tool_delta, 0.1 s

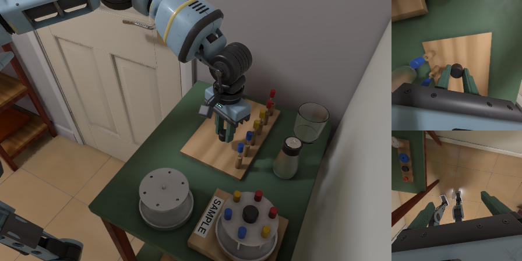R -198 709 75, 0 100 0, -10 0 -99, 110. L 68 555 515, 0 100 -3, -62 2 79, 28. Base. Camera 1474, -1 73 69, 100 1 0

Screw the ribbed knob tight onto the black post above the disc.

R500500500 L545491478500502495473 B500500500
